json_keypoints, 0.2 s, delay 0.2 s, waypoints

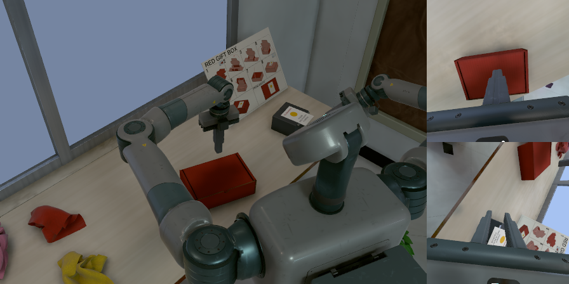R 646 -455 137, 27 66 -70, 41 58 71, 30. L 653 -23 161, 0 1 -100, 2 -100 -1, 0. Base. Camera -373 414 1233, 68 -28 -68, -38 -93 0
{"right": {"points": [613.3, -534.8, 220.4, 635.8, -469.9, 118.9, 656.1, -440.9, 154.2]}, "left": {"points": [652.2, -23.5, 280.5, 652.7, -32.7, 160.5, 652.3, -12.7, 160.6]}, "base": [0.0, 0.0, 0.000]}

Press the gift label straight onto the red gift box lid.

{"right": {"points": [620.5, -609.6, 197.3, 676.9, -541.8, 112.2, 693.9, -521.2, 154.5]}, "left": {"points": [652.3, -23.3, 280.4, 652.8, -32.7, 160.4, 652.4, -12.7, 160.5]}, "base": [0.1, 0.0, 0.000]}
